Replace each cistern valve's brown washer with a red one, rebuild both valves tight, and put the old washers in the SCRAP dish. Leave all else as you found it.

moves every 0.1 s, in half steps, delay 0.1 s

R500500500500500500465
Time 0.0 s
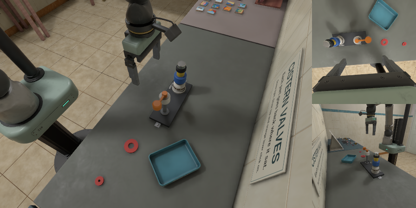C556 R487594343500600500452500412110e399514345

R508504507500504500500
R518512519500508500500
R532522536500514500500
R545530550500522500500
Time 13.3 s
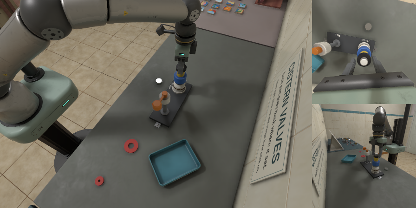C556 R518626377500600500538500592052e436548343

R500502500500604500500
R500502500500606500500
R500500500500606500500
R498500500500606500500
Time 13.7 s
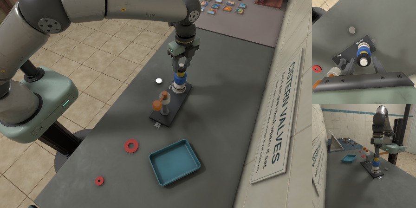C556 R518626377500600500593500537052e435547347

R500500500500608500500
R500500500500608500500
R500500500500606500500
R500500498500606500500e494496528
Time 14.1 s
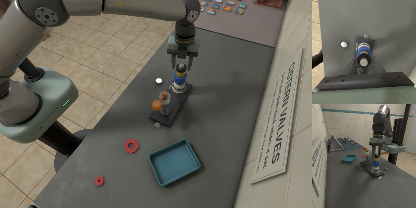C556 R518626377500600500595500467052e434546351

R500500500500606500500
R500500502500606500500
R500502500500606500500
R500502498500606500500
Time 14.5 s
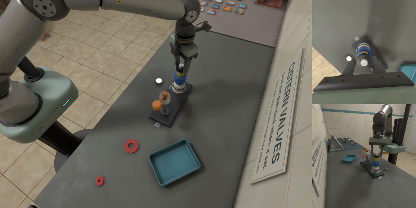C556 R518626377500600500533500405052e432545357

R500500500500606500500
R500500500500606500500
R500500500500606500500
R500500500500606500500
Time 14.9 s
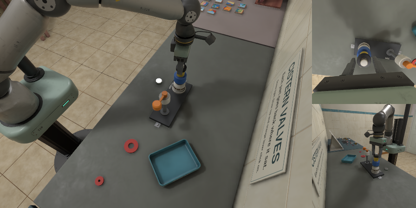C556 R518626377500600500463500407052e432545361

R500500500500606500500
R500500500500606500500
R500500500500606500500
R500502500500608500500
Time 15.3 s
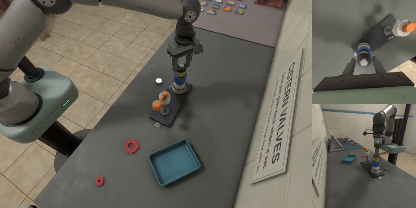C556 R518626377500600500408500462052e431546365

R500502500500606500500
R500502500500606500500
R500500500500606500500
R500500500500606500500
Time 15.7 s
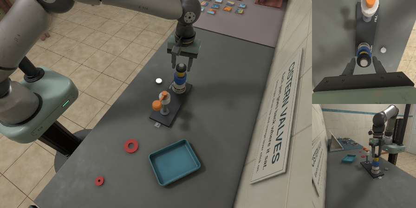C556 R518626377500600500413500550052e430548371

R500500500500606500500
R500500500500582500500
R500500500500540500500e497506515
hold
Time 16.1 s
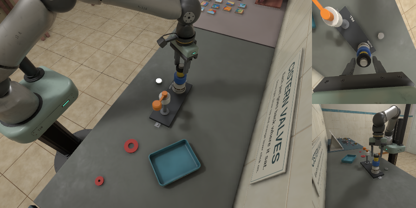C556 R518626377500600500455500589052e430550374

hold
R500500500500498500460
R500500500500500500460
R500500500500500500460
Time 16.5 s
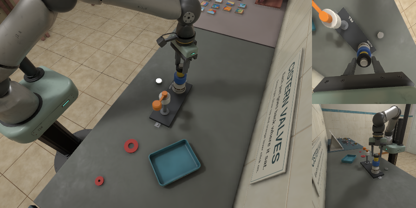C556 R518626377500600500455500589042e430550375

R500500500500500500490
R500500500500476500490
R500500500500432500490
R500500500500404498500
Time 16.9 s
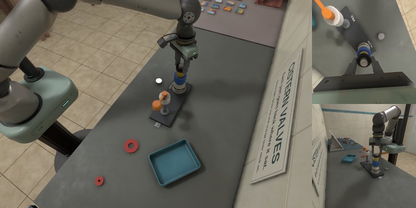C556 R518626377500600500443500582042e430550374

R500500500500394498500
R500500500500394500500
R500498500500394500500
R500498500500394498500
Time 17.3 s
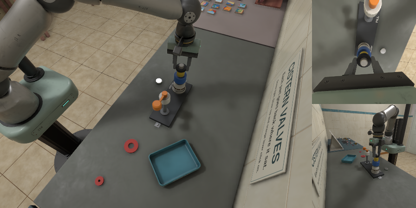C556 R518626377500600500400500507042e430547369

R500498500500392500500
R500498500500392500500
R500498500500394500500
R500498500500394500500
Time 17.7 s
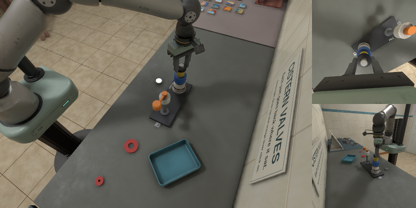C556 R518626377500600500427500432042e431546364

R500498500502394500500
R500498500502394500500
R500498500500394500500
R500496500500392500500
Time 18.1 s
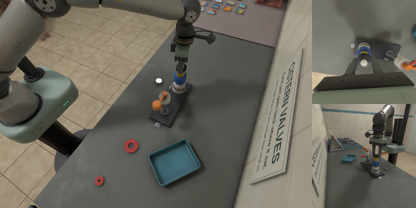C556 R518626377500600500488500401042e432545360

R500496500502394500500
R500496500502394500500
R500496500500394500500
R500496500500394500500
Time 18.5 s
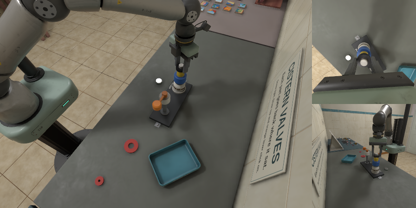C556 R518626377500600500571500430042e433545354

R500496500502394500500
R500496500500392500500
R500496500500392500500
R500496500500394500500e503504485
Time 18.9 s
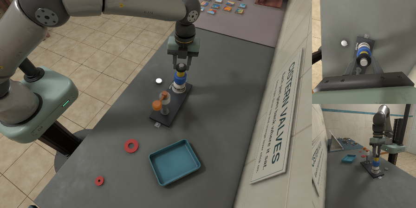C556 R518626377500600500600500503042e434546349

R500494500500394500500
R500494500500394500500
R500494500500394500500
R500494500500394500500
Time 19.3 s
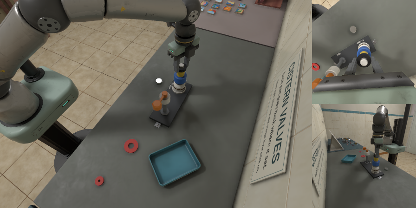C556 R518626377500600500574500567042e435547346

R500494500500394500500
R500494500500418500500
R500494500500460500500
hold
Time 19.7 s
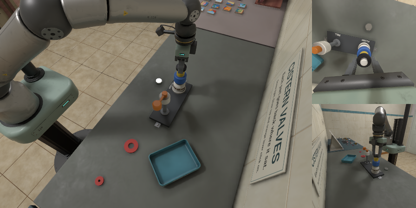C556 R518626377500600500516500599042e437549342

hold
R500494500500500500510
R500494500500500500509
hold
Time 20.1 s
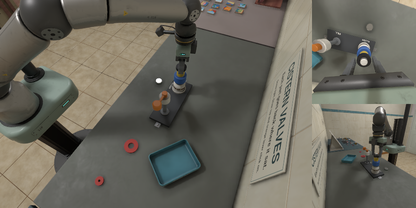C556 R518625377500600500515500599052e437549342

hold
R498504500500508500500
R498502500500544500500
R500500500500584500500
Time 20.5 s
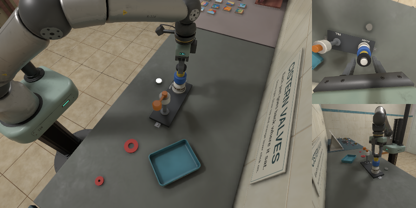C556 R518625377500600500522500597051e436548342

R500500500500604500500
R500500500500606500500
R500500500500606502500
R500502500500606502500
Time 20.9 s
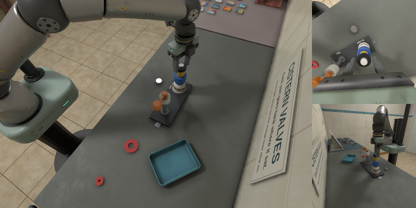C556 R518625377500600500584500555051e435547346

R500502498500606500500
R500500500500606500500
R500500500500606500500
R500500500500606500500
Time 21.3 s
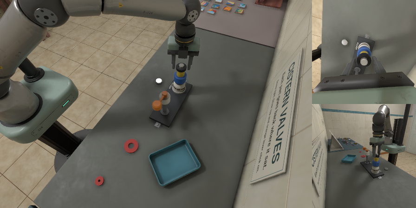C556 R518625377500600501595500468051e434546351

R500500500500606500500
R500500500500606502500
R500500500500606502500
R500500500500608500500
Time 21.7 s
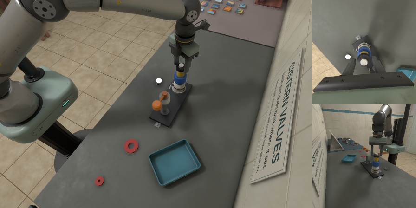C556 R518625377500600501542500409051e433545356

R500500500500606500500
R500500500500606500500
R500502500500606500500
R500502500500606500500
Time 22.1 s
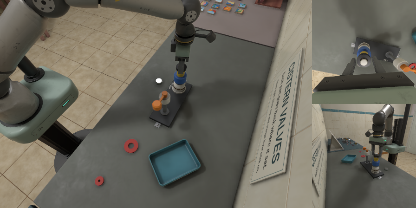C556 R518625377501600500473500404051e432545359

R500500500500606502500
R500500500500606502500e496506529
R500500500500606500500
R500500500500606500500
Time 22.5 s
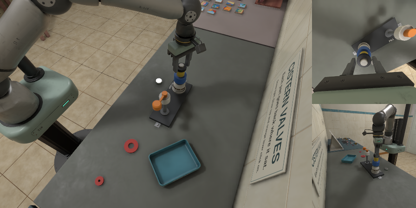C556 R518626377500600500412500453051e431546365

R500502500500606500500
R500502500500606500500
R500500500500608500500
R500500498500608500500
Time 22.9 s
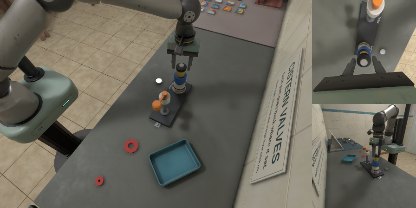C556 R518626377500600500409500541051e430548371

R500500502500606500500
R500502500500598500500
R500502500500560500500
R500500500500522500500
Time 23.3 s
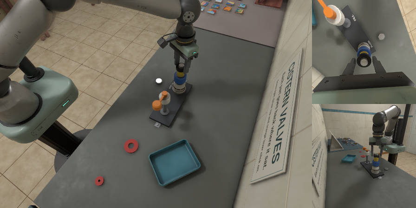C556 R518626377500600500451500587051e429549374

hold
R500500500500500500460
R500500500500498500460
R500500500500498500460
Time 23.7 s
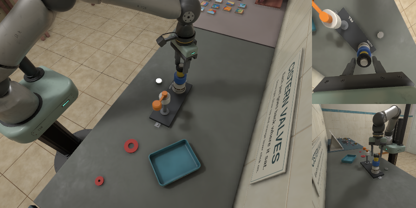C556 R518626377500600500455500589042e429549374

R500500500500500500490
R500500500500492500490
R500498500500456500490
R500498500500416500500
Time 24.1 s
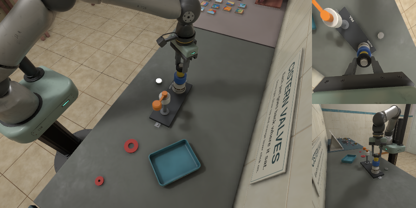C556 R518626377500600500443500582041e429549373

R500498500500396500500
R500498500500394500500
R500498500500394500500
R500498500500394500500
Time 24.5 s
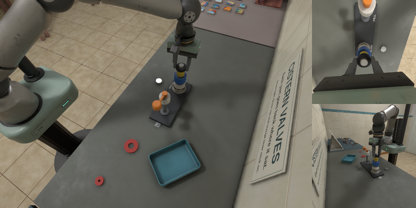C556 R518626377500600500401500516041e430547369

R500498500500394500500
R500498500500392498500
R500498500500392498500
R500496500500394500500
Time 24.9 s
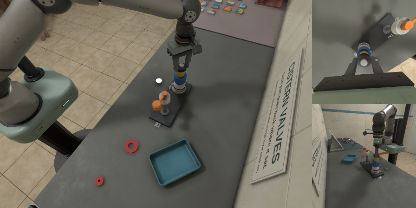C556 R518626377500600500420500440041e431546364

R500496500500394500500e501498485
R500496500502394500500
R500496500500394500500
R500496500500394500500
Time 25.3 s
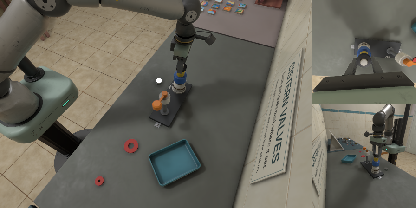C556 R518626377500600500478500402041e432546361

R500496500502394500500
R500496500502392500500
R500496500502392500500
R500496500502394500500
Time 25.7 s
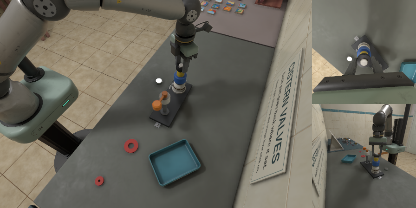C556 R518626377500600500556500417041e433545356

R500494500500394500500
R500494500500394500500
R500494500500394500500
R500494500500394500500
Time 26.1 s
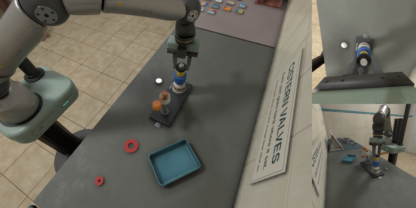C556 R518626377500600500600500493041e434546350

R500494500500394500500
R500494500500394500500
R500494500500392500500
R500494500500392500500
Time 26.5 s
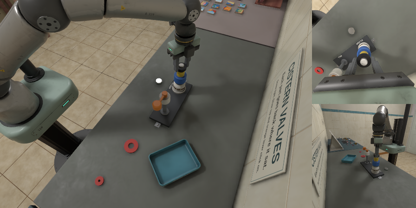C556 R518625377500600500574500567041e435547345

R498500500500394502500
R500502500500402500500
R500500500500438500500
hold
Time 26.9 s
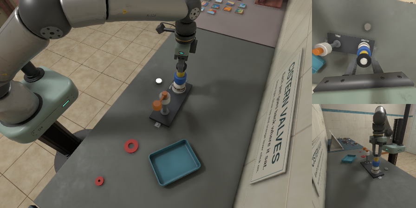C556 R518624377500600500519500598041e436548342

hold
R500502500500500500500
hold
R500496500
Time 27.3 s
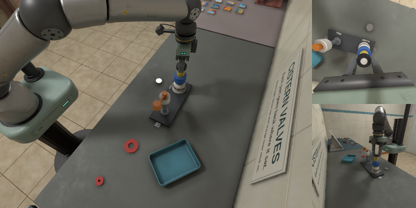C556 R518625377500600500515500599041e437549342

R498478500500506500500
R498458502500510500500
R494438511500518500500
R487430525500524500500
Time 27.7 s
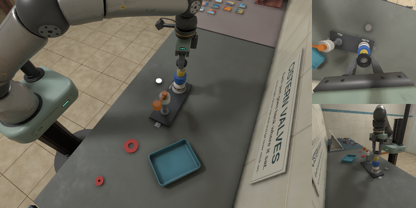C556 R518616378500600500523500597041e435546343

R474448552500526500500
R463476579500526500500
R458496593500526500500
R458508591500528500500
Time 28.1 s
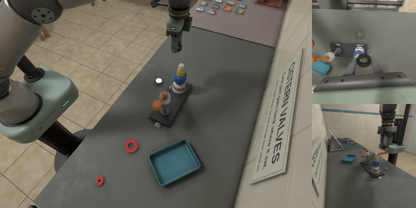C556 R510609393500600500542500591041e431542351

R463534579500530502500
R471560565500530502500
R482584539500530500500
R491596516500528500500
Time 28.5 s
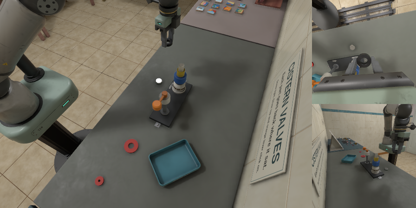C556 R504621407500600500562500579041e431543358

R497600505500526500500
R500602502500524500500
R500600500502524498500
R500600498500524498500
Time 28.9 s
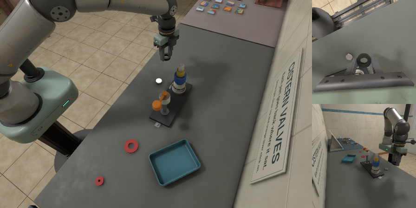C556 R504644408500600500576500565041e435550360

R500588500500520500500
R500574502500516500500e514534518
R500552500500512500500e509524514
R500534500e506516507
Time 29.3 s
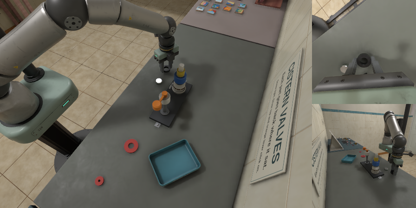C556 R504660408500600500584500555041e438558364

R500518498
R500506500500500500520
hold
hold
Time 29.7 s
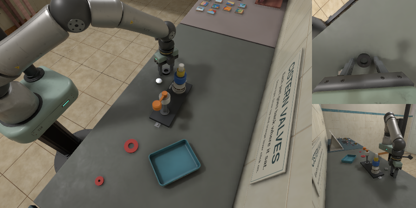C556 R504663408500600500584500555061e439559364

hold
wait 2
R500478498500508500500
R503456495500516500497
R510434480500524500500
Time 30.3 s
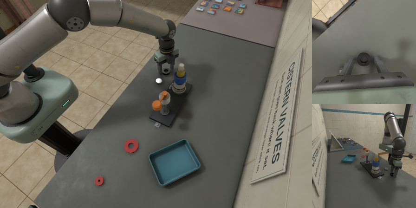C556 R504659408500600500586500551060e438558364

R518424459500530500500
R525418446500532500500
R528422439500534500500
R532422436500536500500
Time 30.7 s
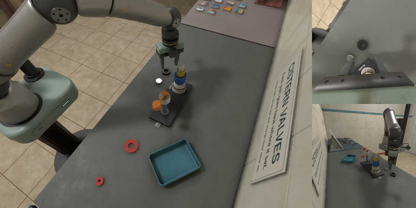C556 R509641397500600500596500527058e434548358

R531422434500534500500
R530422437500534500500
R528428439500534500500
R524452448500534500500
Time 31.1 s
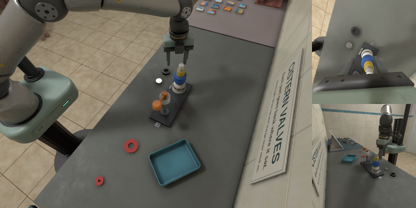C556 R515624383500600500600500501058e432544352

R520488459500534500500
R512530477500532502500
R503558493500526502500
R500556500500516500500
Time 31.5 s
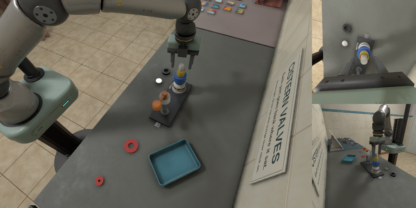C556 R518628377500600501597501477058e434547351

R500536500
R500518500500502498500
R500508500
hold
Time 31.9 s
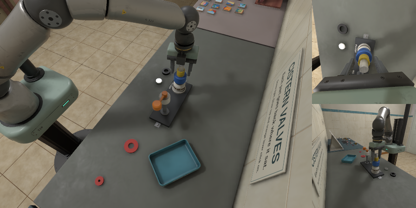C556 R518633377500600500597500474058e435548351

hold
R500500500500500500460
R500500500500500500460
R500500500500500500460
R500500500500500500490
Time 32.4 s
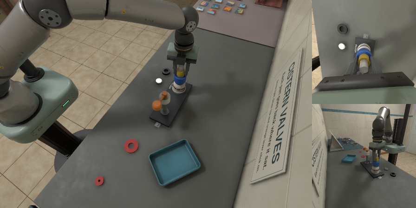C556 R518633377500600500597500474032e435548351

R500500500500500500490
R500500500500500500490
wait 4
R500476500500504500500
R500450500500510500500
R500422502500518500500
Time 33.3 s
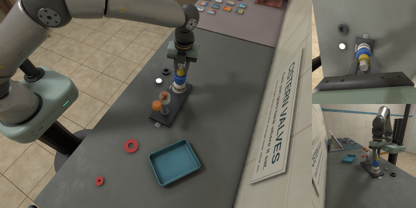C556 R518630377501600500596500472032e435547351

R496410501500522502500
R471412498500524502500
R444430495500528500500
R417458493500528500500
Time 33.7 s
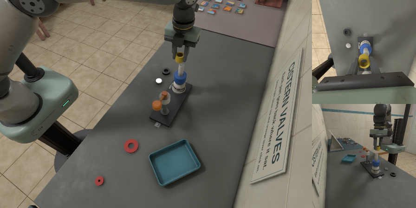C556 R512610377500600501588500453032e426536351

R400488492498526500500
R396516493498528502500
R405538495500530502500
R434570496500530502500
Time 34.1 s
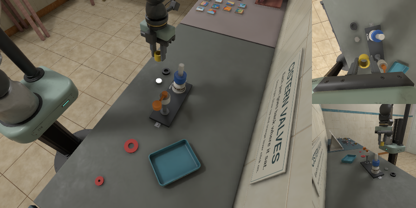C556 R490612375500600500576500435032e410521350

R463594498500528500500
R485608499500526500500e524522519
R496608499500524500500e537532523
R500608502500524500500
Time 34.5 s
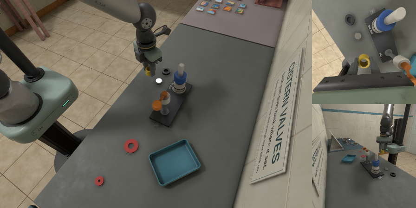C556 R485631375500600500563500422032e412523352

R500608500500524500500
R500598500500522500500
R500582500500518500500
R500560500500510500500
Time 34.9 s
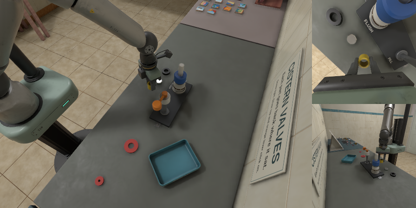C556 R485656375500600500547500412032e423534357

R500538500500504498500
R500520500
R500508500500500500520
hold
